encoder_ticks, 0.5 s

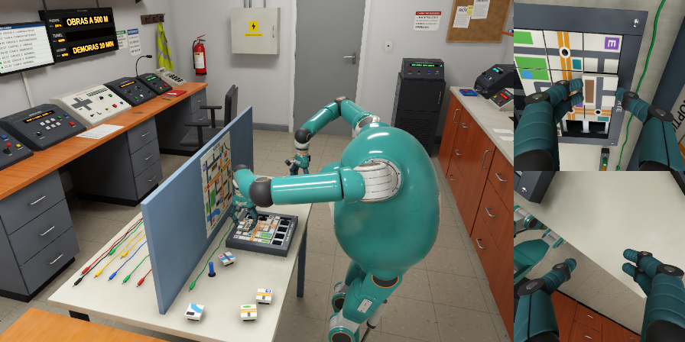R joints 64 86 -68 135 -98 76 -69, 308 -283 119, 1 0 -100, 69 -72 0, 68, tips 0 -43 146, 12 42 146, -12 42 147. L joints 84 27 -81 73 -95 78 63, 490 23 54, -2 1 -100, 100 0 -2, 44, tips 0 31 145, 12 -30 146, -12 -30 146. Torso joints 486. Base. Camera 85 1243 910, 25 -87 -43, -96 -27 -1
2771,3023,1277,3580,938,2912,1267,68,0,-43,146,12,42,146,-12,42,147,3005,2350,1125,2880,963,2938,2770,44,0,31,145,12,-30,146,-12,-30,146,486,0,0,2048

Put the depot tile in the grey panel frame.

2771,3023,1277,3579,938,2912,1266,68,0,-43,146,12,43,146,-12,42,147,3001,2347,1123,2875,960,2933,2769,47,0,33,145,12,-32,146,-12,-32,146,486,0,0,2048
